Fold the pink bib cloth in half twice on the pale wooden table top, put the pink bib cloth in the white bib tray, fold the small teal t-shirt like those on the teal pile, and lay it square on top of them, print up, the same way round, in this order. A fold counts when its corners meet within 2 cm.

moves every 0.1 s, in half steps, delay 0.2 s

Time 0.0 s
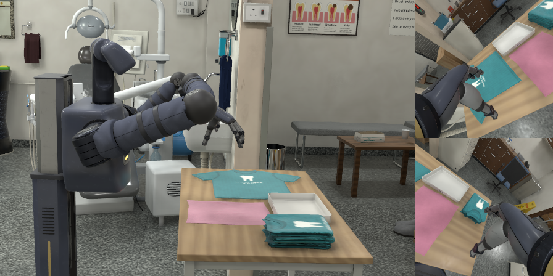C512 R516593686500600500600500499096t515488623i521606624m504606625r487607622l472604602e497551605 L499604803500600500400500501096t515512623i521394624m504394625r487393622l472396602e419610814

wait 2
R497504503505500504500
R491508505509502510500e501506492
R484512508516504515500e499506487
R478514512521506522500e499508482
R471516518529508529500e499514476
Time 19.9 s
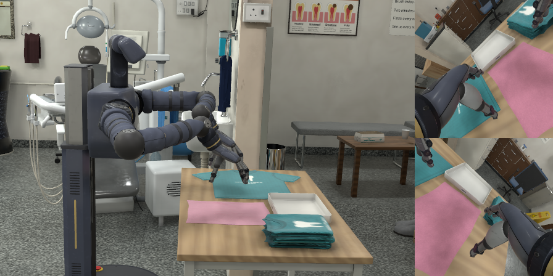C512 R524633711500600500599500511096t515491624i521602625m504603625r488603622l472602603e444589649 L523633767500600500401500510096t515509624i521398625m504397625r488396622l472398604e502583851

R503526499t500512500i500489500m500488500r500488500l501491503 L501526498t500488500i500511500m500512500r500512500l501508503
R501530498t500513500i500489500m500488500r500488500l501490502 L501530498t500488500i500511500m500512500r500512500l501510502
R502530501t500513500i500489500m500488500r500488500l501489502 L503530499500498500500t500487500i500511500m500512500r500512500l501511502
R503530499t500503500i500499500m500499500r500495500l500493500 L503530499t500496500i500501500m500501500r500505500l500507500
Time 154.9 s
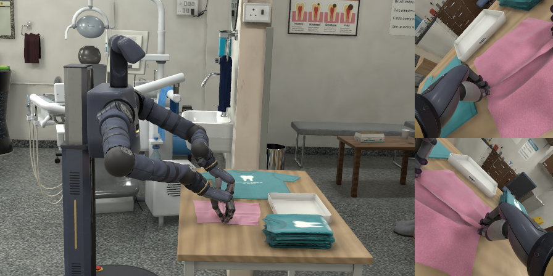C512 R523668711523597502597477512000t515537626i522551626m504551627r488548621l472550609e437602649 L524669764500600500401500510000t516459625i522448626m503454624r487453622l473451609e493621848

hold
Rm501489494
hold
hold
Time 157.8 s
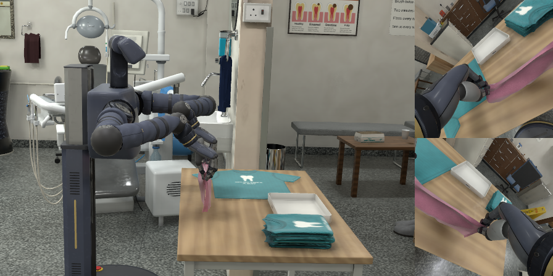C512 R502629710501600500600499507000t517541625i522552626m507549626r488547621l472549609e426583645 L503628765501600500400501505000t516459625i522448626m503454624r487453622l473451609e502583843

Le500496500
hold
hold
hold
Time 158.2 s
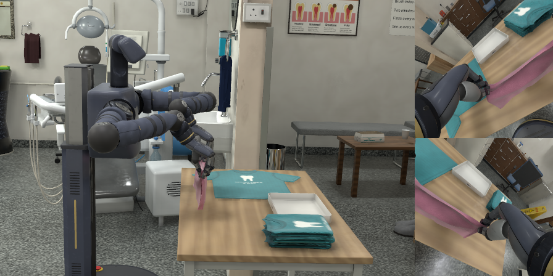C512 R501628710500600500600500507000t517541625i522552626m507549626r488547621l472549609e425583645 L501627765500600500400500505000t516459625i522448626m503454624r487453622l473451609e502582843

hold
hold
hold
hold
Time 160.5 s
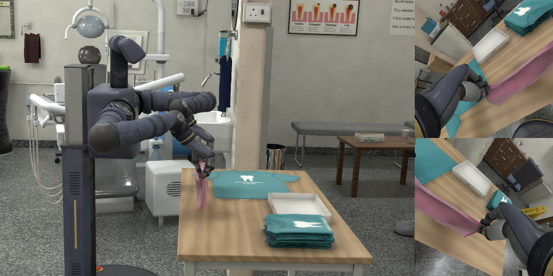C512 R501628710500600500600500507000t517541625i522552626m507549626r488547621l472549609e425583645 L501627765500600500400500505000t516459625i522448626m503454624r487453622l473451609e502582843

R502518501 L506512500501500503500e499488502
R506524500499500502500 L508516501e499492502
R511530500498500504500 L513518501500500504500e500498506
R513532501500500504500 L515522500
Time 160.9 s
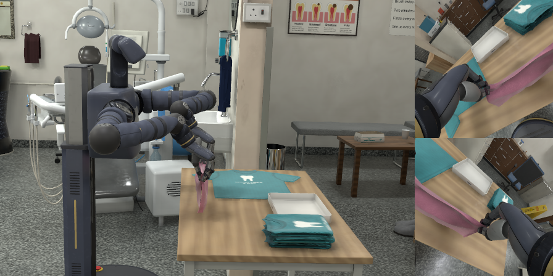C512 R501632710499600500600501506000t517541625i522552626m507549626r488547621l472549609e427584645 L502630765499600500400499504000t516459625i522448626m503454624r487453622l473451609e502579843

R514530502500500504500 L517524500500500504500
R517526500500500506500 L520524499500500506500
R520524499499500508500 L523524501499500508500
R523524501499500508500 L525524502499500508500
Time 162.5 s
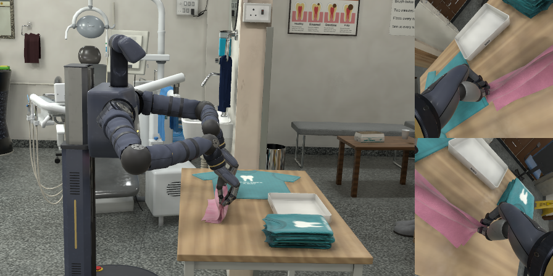C512 R522654710477597499597523506000t517541625i522552626m507549626r488547621l472549609e450602653 L524652765477597501403477505000t516459625i522448626m503454624r487453622l473451609e502594846

R526522500500500506500 L529526499500500506500
R523522501499500508500 L528526501501500509500
R525520502499500508500 L528524501501500509500
R528518501499500508500 L528522501500500506500
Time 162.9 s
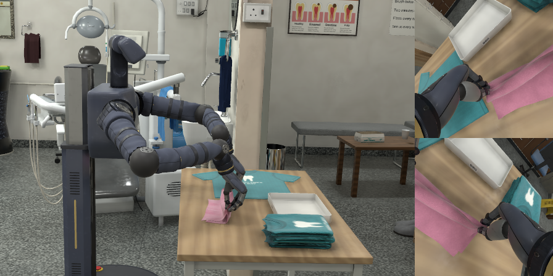C512 R527659710471596498596529506000t517541625i522552626m507549626r488547621l472549609e456605656 L530658765470596501405470505000t516459625i522448626m503454624r487453622l473451609e501598844

R529516499499500508500 L530520499500500506500e500504485
R529516499499500508500 L530518499501500509500e499502480
R530514501500500506500 L532514500501498507500
R532512500500500506500 L532514500500498506500
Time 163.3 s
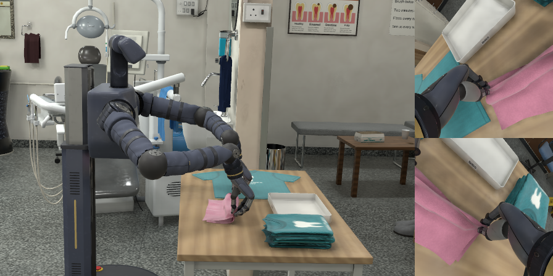C512 R533663710465594498593535506000t517541625i522552626m507549626r488547621l472549609e463607661 L537662765464593502407464505000t516459625i522448626m503454624r487453622l473451609e501599840

R534510501500500506500 L534512501500500506500
R534510501500500506500 L534510501500500506500
R530508499500500506500 L534508501500500504500
R529506499500500504500 L529506499500500504500
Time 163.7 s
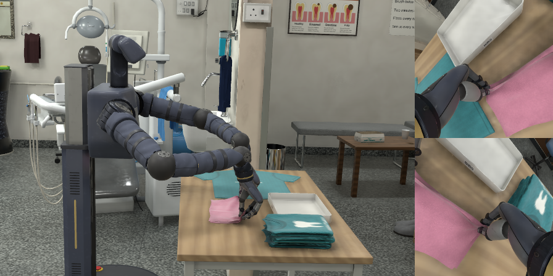C512 R540665710460592498591540506000t517541625i522552626m507549626r488547621l472549609e470609666 L544665765459591502409459504000t516458625i522448626m503454624r487453622l473451609e501601835

R522504500498500504500 L522504500500500504500
R514502502 L513502501
R506500500 L506502500
hold
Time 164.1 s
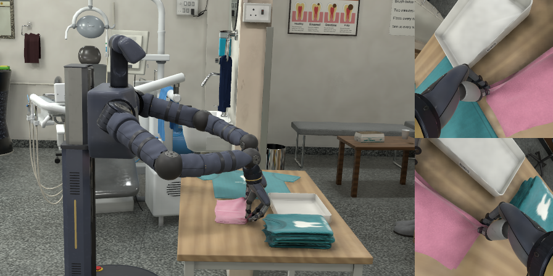C512 R545666710457590497590543505000t517541624i522552626m507549626r488547621l472549609e474610671 L549666765456590502410456504000t516458625i522448626m503454624r487453622l473451609e500601830

hold
R500500500
hold
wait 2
Rt503535481m498489494 Lt504463480r500499500
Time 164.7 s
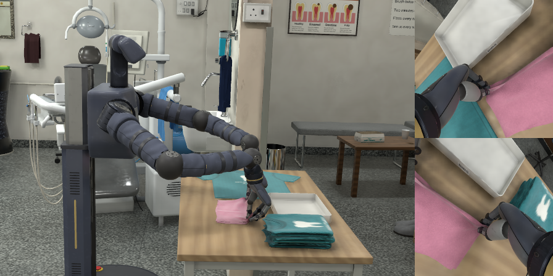C512 R546666710457590497590543505000t517541624i522552626m507549626r488547621l472549609e474610671 L549666764456590502410456504000t516458625i522448626m503454624r487453622l473451609e500601830

Rt501523488i498489495m497497496r499506501l498507501 Lt502475488i498512495m501499499r499493501l498494501
Rt499498498i500509500m497511500r499514501l497517502 Lt500502498i499493500m501483502r499481501l497485502
Rt498480500i500519500m497521500r499523501l499523501 Lt499522500i499480500m500476502r498474500l498476501
Rt498475501i500519500m499520500r500518500l502521499 Lt499526500i499480499m500475501r500478500l501481500
Ri500517499m499514499r501510499l503516498 Li499483499m501483500r502490499
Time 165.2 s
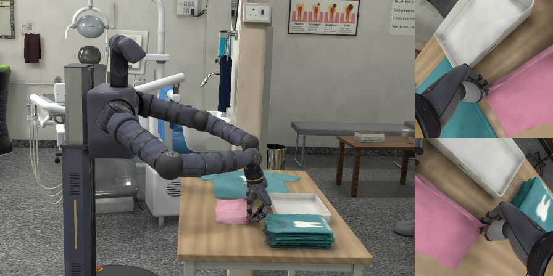C512 R545666710457590497590543505006t516539623i521560626m505559626r487560622l470564611e474610671 L549666765456590502410456504005t515461624i522441626m503441625r486437623l470437611e500601830

Rt499491500i500508499m499508499r501508499l502508498 Lt500509500m501492500r502495499l502493498
Rt500498500i500503499l501505499 Lt500501500m501498500
Rl500501500 Li500498500
hold
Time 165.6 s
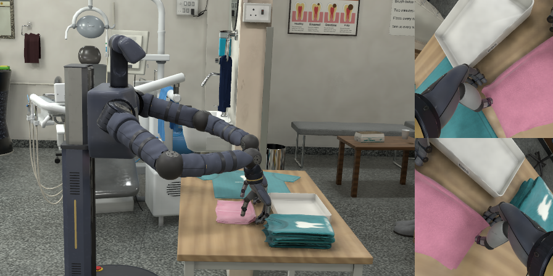C512 R545666710457590497590543505042t515518624i521576625m504574625r488574621l473579609e474610671 L549666765456590502410456504042t515482624i521426625m504425625r488425622l473424609e500601830

Rl500499500
Rl500499500
Rl500499500 Li501498500
hold
L500498500
R504494502 L504494500
R507486503 L507486499
R509476504500498500500 L509476499500502500500i499501500
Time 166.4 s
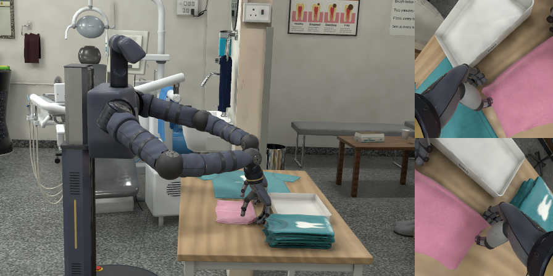C512 R546666710457590497590543505042t515518625i521575625m504575625r488576621l473578609e474610671 L549666765456590502410456504042t515481624i522424625m504425625r488424622l473422609e500601829

R509468506501496498500 L508468501499504497500
R508460507501490492500 L506458502499510491500
R503452508503482486500 L502452505499518487500e509470532
R501450507502478484500 L498454506498520484500
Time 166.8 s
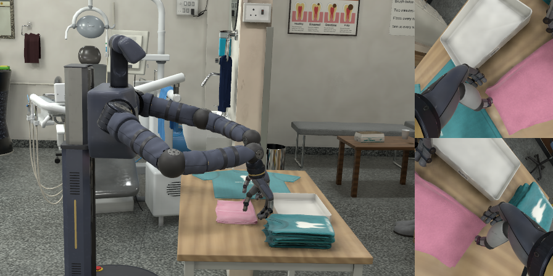C512 R548659711459591496591541509042t515518625i521575625m504575625r488576621l473578609e475608671 L551659765459591503409459508042t515481624i521425625m504425625r488424622l473422609e501598831

R500458506502480484500 L497458507498520484500
R498468504505478487500 L497466507495522485500
R498476499506476490500e483488482 L495476507494524489500
R498480499506476490500 L493480506493524491500
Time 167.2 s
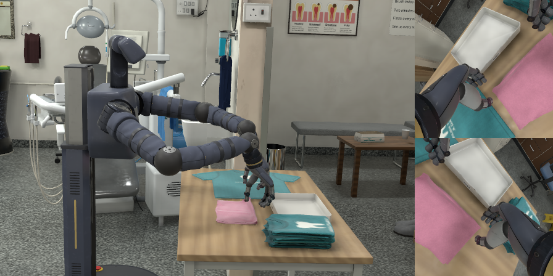C512 R548650712472596493592529525042t515518625i521575625m504575625r488576621l473578609e472605667 L551650766472596507407471523042t515481624i521425625m504425625r488424622l473422609e502593839

R498480499506476490500 L491480507493524491500
R497482497506476490500 L488482508495524491500
R495482496506476490500 L485482509495524491500
R496484494507476492500 L482484508493524491500
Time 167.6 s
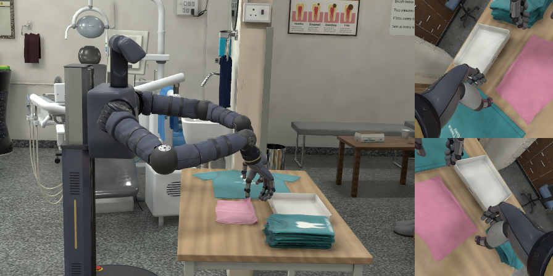C512 R548646712481598493588520544042t515518625i521575625m504575625r488576621l473578609e469604664 L550646768480598507412479542042t515481624i521425625m504425625r488424622l473422609e502592847

R496486494507478492500 L479486509493524491500
R497488492506478490500 L477488510493524491500
R495490491506476490500 L475488509493524491500
R495490491506476490500 L472490510495524491500
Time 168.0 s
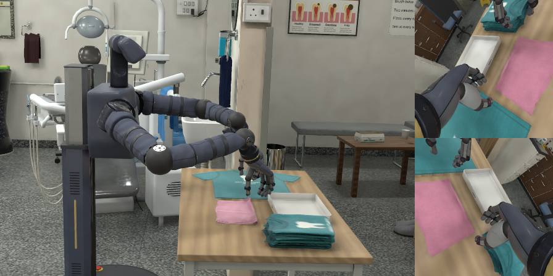C512 R548643711489599495579512560042t515518625i521575625m504575625r488576621l473578609e465603661 L546643770489599505420488558042t515481624i521425625m504425625r488424622l473422609e500592856

R494492489506476491500 L472494510495524491500e490496539
R494496489506478491500 L473496508495520491500e490500535
R494498489505482493500 L475496507494518493500e489504532
R495498491504486495500 L481498505496514494500e492506520
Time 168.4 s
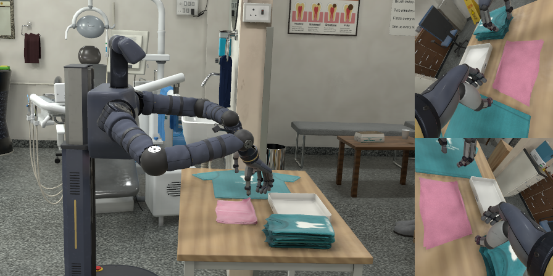C512 R547641708497600498568503573042t515518625i521575625m504575625r488576621l473578609e462604659 L540641772497600502431496572042t515481624i521425625m504425625r488424622l473422609e498592864

R496498494503490497500 L485502505497510497500e495506513
hold
L499500502
hold
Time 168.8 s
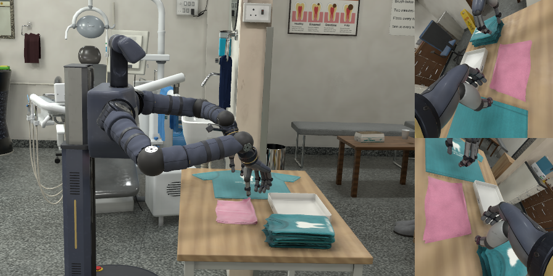C512 R546641707500600500562500578042t515518625i521575625m504575625r488576621l473578609e461604658 L537641772500600500437500577042t515481624i521425625m504425625r488424622l473422609e497593868

hold
R499500502500496500500 L494500498500504500500
R500500504500492500500 L490500494500508500500
R501502509500490500500 L483500489500514500500
R499504513500486500500 L478502485500520500500
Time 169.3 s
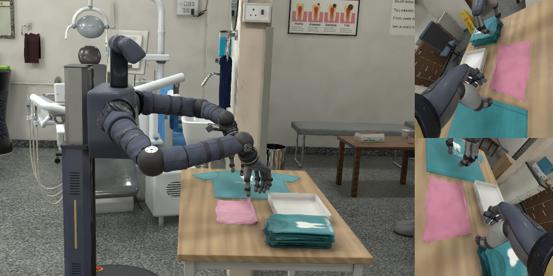C512 R546641707500600500560500580042t515518625i521575625m504575625r488576621l473578609e461604659 L536641772500600500438500579042t515481624i521425625m504425625r488424622l473422609e497593868

R500504515500482500500 L475506481500524500500
R502506516500478500500 L473508476500526500500
R501510520500478500500 L474510474500526500500
R501512520500478500500 L474512474500526500500
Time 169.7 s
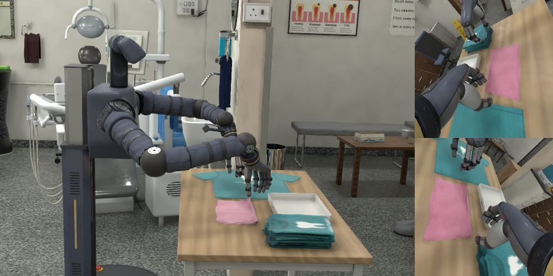C512 R546642710500600500550500586042t515518625i521575625m504575625r488576621l473578609e465605661 L531642768500600500451500587042t515481624i521425625m504425625r488424622l473422609e498595866

R501512524500478500500 L476512473500528500500
R501514524500478500500 L479514472500528500500
R501516524500478500500 L482514471500526500500
R498516525500480500500 L484516470500526500500
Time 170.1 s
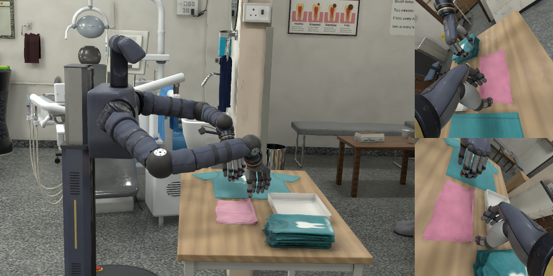C512 R547644715500600500535500594042t515518625i521575625m504575625r488576621l473578609e469607665 L526644762500600500471500596042t515481624i521425625m504425625r488424622l473422609e499597862

R499516528500482500500 L487518469500524500500
R501518530500482500500e518504518 L488518467500522500500
R501522535501486498500 L489522463500518500500
R499526539500490500500 L489526457500512500500e504510458
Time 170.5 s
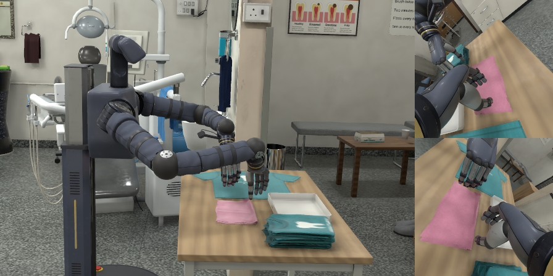C512 R547648721500600500520500598042t515518625i521575625m504575625r488576621l473578609e473609669 L522648755500600500490500599042t515481624i521425625m504425625r488424622l473422609e500600854

R498530542500490500500 L490530455500510500500e502510458
R499534545500490500500 L495532455498510499500
R499538540500492500500 L494538461498510499500
R500540532500492500500 L495540470500510500500
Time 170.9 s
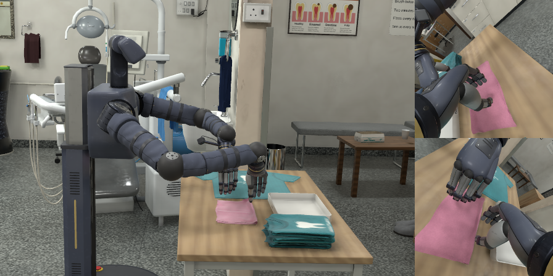C512 R547654729500600500511500599042t515518625i521575625m504575625r488576621l473578609e476612674 L520654746500600500500500600042t515481624i521425625m504425625r488424622l473422609e500603844

R501538520 L497538481500506500500
R500534511500496500500 L497534490
R498528504 L502528496
R498520504 L501520498
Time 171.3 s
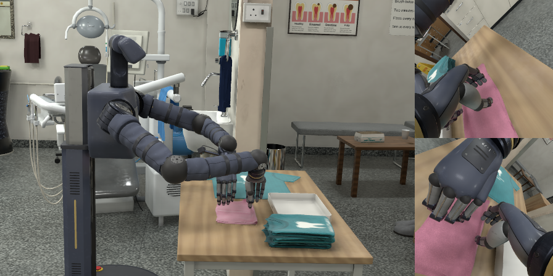C512 R547663736500600500506500600042t515518625i521575625m504575625r488576621l473578609e478616678 L519663740500600500506500600042t515481624i521425625m504425625r488424622l473422609e499609838

R499510502 L500510500
L500502500500502500500
hold
hold
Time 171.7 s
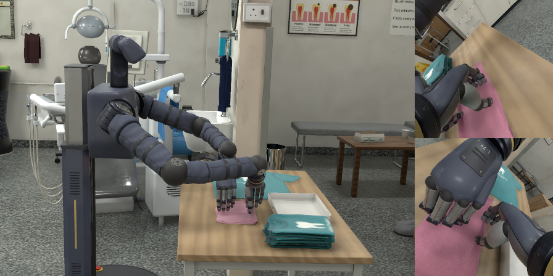C512 R546667736500600500506500600042t515518625i521575625m504575625r488576621l473578609e478617679 L520667740500600500506500600042t515481624i521425625m504425625r488424622l473422609e498610838

hold
hold
hold
R501498498
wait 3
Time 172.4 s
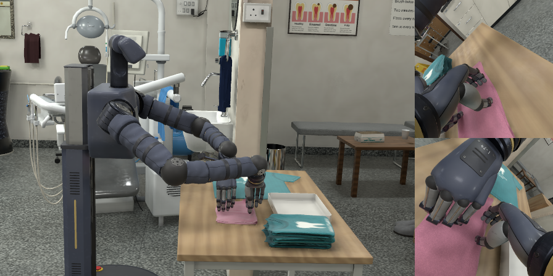C512 R547666736500600500506500600042t515518625i521575625m504575625r488576621l473578609e478617679 L520666739500600500507500600042t515481624i521425625m504425625r488424622l473422609e498610838

R499506502 L498506499
R499512502 L498510499
R500514500 L498512499
R500510500 L500510500
R499506502 L500506500
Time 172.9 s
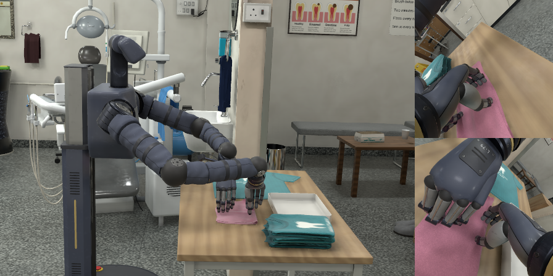C512 R547668736500600500506500600042t515518625i521575625m504575625r488576621l473578609e478618679 L519668739500600500507500600042t515481624i521425625m504425625r488424622l473422609e498611837

hold
hold
Rt500505500i500497501m500497501r500496500l500495500 Lt500496500i500503500m500504500r500504500l500505500
Ri500496501m500496501l500494500 Lt500495500i500504500m500505500r500505500l500506500
Rt500506500i500495500m500496500r500495500 Lr500505500l500506500
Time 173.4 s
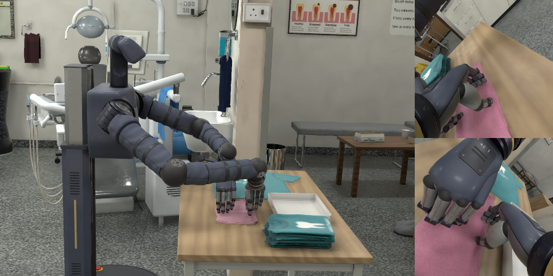C512 R547669736500600500506500600043t515518625i521575625m504575625r488576621l473578609e478618679 L519669739500600500507500600041t515482624i521425625m504425625r488424622l473422609e498612837

Rt500505500i500493500m500494500r500496500l500495500 Lt500495500i500504500m500505500r500505500l500506500
Rt500505500i500492500m500494500r500496500l500495500 Lt500495500i500504500m500505500r500505500l500505500
Rt500505500m500495500r500496500l500495500 Lt500495500i500504500m500505500r500505500l500505500
Rt500505500i500492500m500494500r500496500l500495500 Lt500494500i500504500m500505500r500505500l500505500
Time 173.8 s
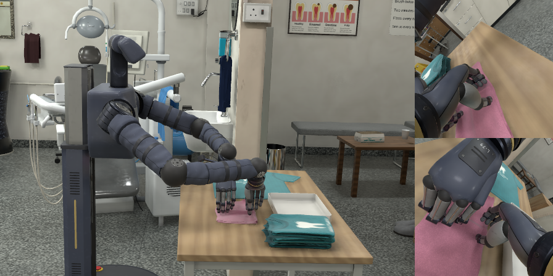C512 R547669736500600500506500600031t515523625i521570626m504569625r488570621l473571609e478618679 L519669739500600500507500600032t515477625i521430625m504431625r488431622l473430609e498612837

Rt500506500i500492499m500494500r500496500l500495500 Lt500494500i500504500m500505500r500505500
Rt500506500i500492499m500495500r500496500l500495500 Lt500494500i500504500m500505500r500505500l500504500
Rt500505500i500492500m500494500r500496500l500496500 Lt500494500i500504500m500505500r500505500l500504500
Rt500506500i500494500m500494500r500496500l500496500 Lt500494499i500504500m500505500r500505500l500504500
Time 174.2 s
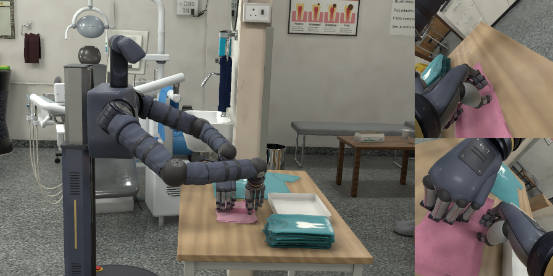C512 R547669736500600500506500600017t515529625i521561626m504562626r488565621l473564609e478618679 L519668739500600500507500600022t515472625i521434625m504437625r488437622l473436609e498611837

Rt500507500i500493500m500494500r500496500l500496500 Lt500494499i500505500m500505500r500505500l500504500
Rt500507499i500492498m500494499r500496500l500496500 Lt500494500i500505500m500505500r500505500l500504500
Rt500508499i500492498m500494500r500496500l500495500 Li500505500m500505500r500505500l500504500
Rt500508499i500493498m500494500r500496500l500495500 Lt501495500i500505500m500506500r500505500l500504500
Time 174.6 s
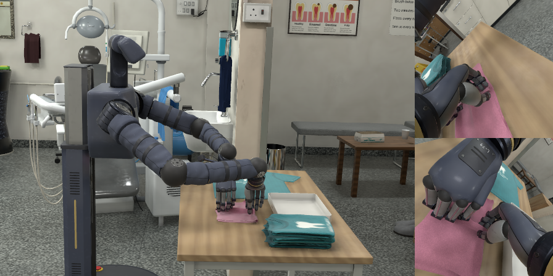C512 R547669736500600500506500600006t515534625i521555627m504555626r488560621l472559609e478618679 L519669739500600500507500600010t515466624i521439625m504443626r488443622l473441609e498612837

Rt500503499m500494500r500495500l500495500 Lt501493499i500505500m500506499r500506500l500504500
Rt501511497i499495498m500496498r500492500l500493500 Lt501492499i500506500m500507499r500506500l500504500
Rt503526490i498487495m501492496r500491500l500495500 Li500506500m500507499r500505499l500504500
Rt505539482i497481491m501490494 L501506503i500507499l500504500
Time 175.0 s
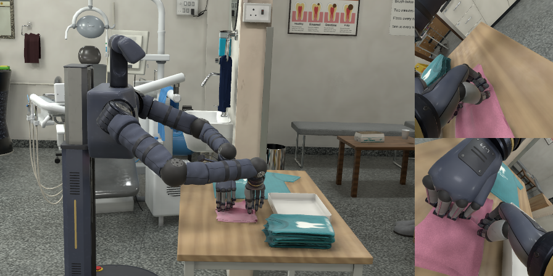C512 R546668736500600500506500600001t515534626i522550626m504551627r488555621l472553609e478618679 L519668739500600500507500600003t515463625i521444626m504447626r488449622l473446609e498611837

Rt505542479i496478489m501488493 Lt500498499i500508498m500502498l500504500
R501506498 Lt502482494i500510496m501507496r500501500
Lt504469487i499516493m501511494l500501500
Ri496477489m504488494 Lt505459479i498521489m501514493
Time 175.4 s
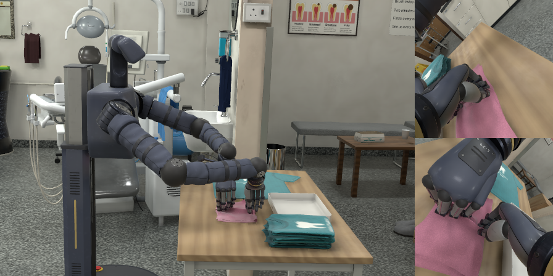C512 R546668736500600500506500600000t514538625i522551626m501551626r488547621l472549609e478618679 L519668739500600500507500600000t514463625i521448626m504449627r487452621l473451609e498612837

Li496521490
Lt505463480
Lt505464480
hold
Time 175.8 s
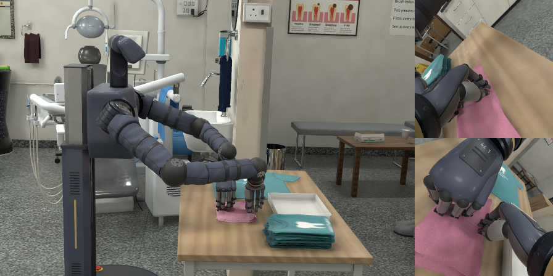C512 R546668736500600500506500600000t517539625i523552626m508552627r488547621l472549609e478618679 L520668739500600500507500600000t515458625i523447626m507449627r487452622l473451609e498611837

hold
hold
R502506496 L497508501
hold
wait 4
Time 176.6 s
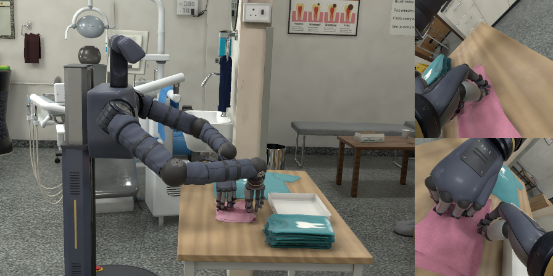C512 R546668736500600501506499600000t517539625i523552626m508552627r488547621l472549609e478618679 L520668739500600500507500600000t516458625i523447627m508448627r487452622l473451609e498611837

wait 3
R503502499 L497504501
R503498499 L497498501
R502490496 L497492501
R502482496 L497484501
R503476499 L497478501
R502472501 L497476501
